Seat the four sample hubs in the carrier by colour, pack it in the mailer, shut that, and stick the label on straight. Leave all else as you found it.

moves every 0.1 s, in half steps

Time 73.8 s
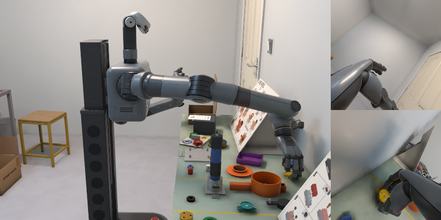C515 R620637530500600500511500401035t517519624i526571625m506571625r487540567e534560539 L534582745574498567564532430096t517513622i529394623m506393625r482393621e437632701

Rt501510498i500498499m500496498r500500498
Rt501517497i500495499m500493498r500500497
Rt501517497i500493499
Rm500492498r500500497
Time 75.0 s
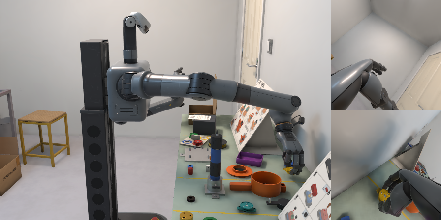C515 R620631531500600500512500401032t517522624i526571624m506570624r487541557e534558538 L535582745574498567564532430096t517513622i529394623m506393625r482393621e437632701

R474436523508488499500
R454440539514482499500e452444447
R437446553522474498500e437446436
R428452562524470497500
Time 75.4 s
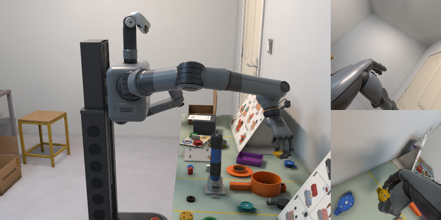C515 R609619540501599512527511404032t517522624i526571624m506570624r487542557e524546527 L534583745574498567564532430096t517513622i529394623m506393625r482393621e437633701

R426454564524468499500
R428454564524468499500
R428458564524468497500
R427474566517464494500
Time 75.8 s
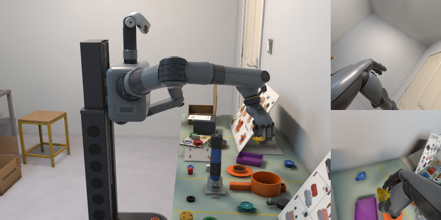C515 R594610554499596527549524416032t517522624i526571624m506570624r487542557e509541516 L534582745574498567564532430096t517513622i529394623m506393625r482393621e438633701

R425496568511460491500
R432510580505458491500
R443516589499458494500
R450518596496456496500e513494509
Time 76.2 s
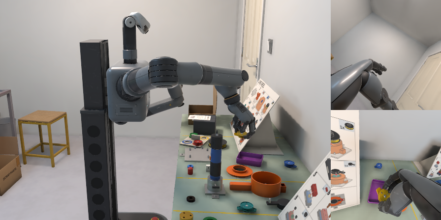C515 R579612572496596528574522436032t517522624i526571624m506570624r487542557e501541512 L534582745574498567564532430096t517513622i529394623m506393625r482393621e438633701

R452520598496456498500e524492516
R452518598496456498500
R452518598496456498500
R454516597496456498500
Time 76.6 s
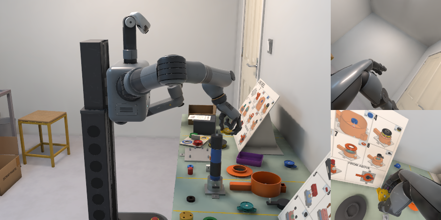C515 R569616593489597521591518463032t517522624i526571624m506570624r487542557e508540516 L534582745574498567564532430096t517513622i529394623m506393625r482393621e437633701

R454518595498458496500
R452518598498458496500
R450516596496456498500e551496547
R452516598496456498500e554494555
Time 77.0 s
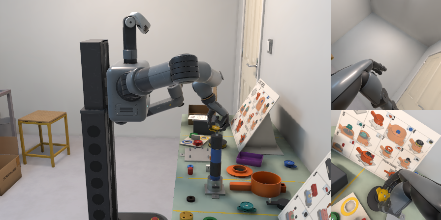C515 R559620613485598514599516493032t517522624i526571624m506570624r487542557e518540524 L534582745574498567564532430096t517513622i529394623m506393625r482393621e438633701

R454518595496458496500
R459528585498462496500
R467536566498470498500
R480546536500484500500
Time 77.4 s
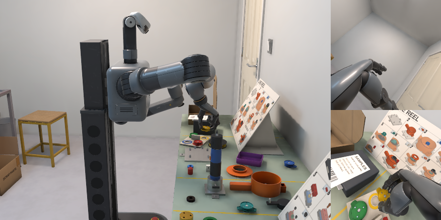C515 R550626629484598507597514518032t517522624i526571624m506570624r487542557e529542537 L534582745574498567564532430096t517513622i529394623m506393625r482393621e438633701

R493546511500494500500
R500530500
hold
hold
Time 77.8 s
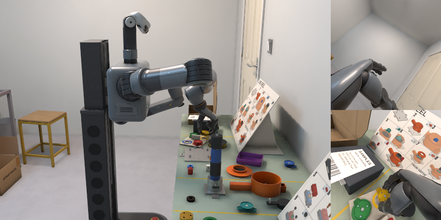C515 R550632630484598507597514519032t517522624i526571624m506570624r487542557e532545539 L534582745574498567564532430096t517513622i529394623m506393625r482393621e437633701

hold
R498500500
R496504500
R494506501502498500500
R494506501
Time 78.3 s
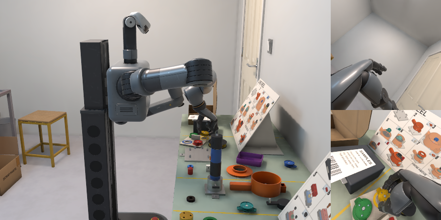C515 R549632630484598508597514519032t517522624i526571624m506570624r487542557e532545539 L534582745574498567564532430096t517513622i529394623m506393625r482393621e437633701

R494504501502498498500
R494504503
R496506502500498500500
R498508500
